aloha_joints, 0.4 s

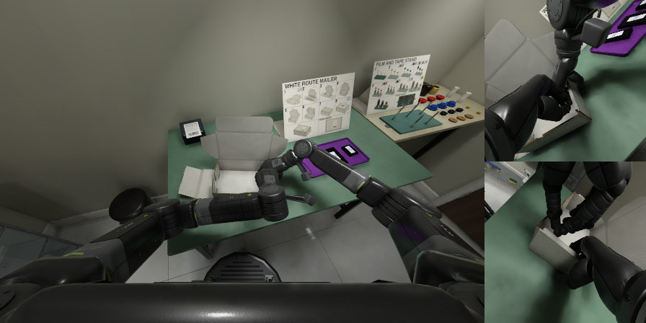R joints 46 35 -60 80 91 -65 -65, 443 -120 21, -1 4 -100, -4 100 4, 25, tips 15 27 124, 21 67 125, 4 67 125, -13 68 122, -27 70 109. L joints 40 2 -79 105 -8 -97 76, 376 -105 91, 20 -3 -98, -98 6 -20, 0, tips 13 -42 123, 22 -50 125, 4 -52 125, -13 -51 122, -28 -53 109. Torso joints 358. Base. Head 0 52. Camera 67 -1 644, 62 0 -79, 0 -100 0
[0.692, 0.039, -1.376, 1.829, -0.137, -1.698, 1.322, 0.00, 0.013, -0.042, 0.123, 0.022, -0.050, 0.125, 0.004, -0.052, 0.125, -0.013, -0.051, 0.122, -0.028, -0.053, 0.109, 0.795, 0.618, -1.048, 1.403, 1.582, -1.128, -1.135, 0.26, 0.015, 0.027, 0.124, 0.021, 0.067, 0.125, 0.004, 0.067, 0.125, -0.013, 0.068, 0.122, -0.027, 0.070, 0.109, 0.358, 0.000, 0.000, 0.000, -0.001, 0.900]

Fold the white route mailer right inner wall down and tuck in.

[0.694, 0.028, -1.373, 1.815, -0.118, -1.718, 1.303, 0.00, 0.014, -0.044, 0.122, 0.022, -0.052, 0.125, 0.004, -0.052, 0.125, -0.013, -0.050, 0.122, -0.028, -0.054, 0.109, 0.803, 0.618, -1.046, 1.405, 1.590, -1.145, -1.146, 0.28, 0.016, 0.027, 0.124, 0.021, 0.067, 0.125, 0.004, 0.068, 0.125, -0.013, 0.069, 0.122, -0.027, 0.071, 0.109, 0.358, 0.000, 0.000, 0.000, 0.001, 0.899]
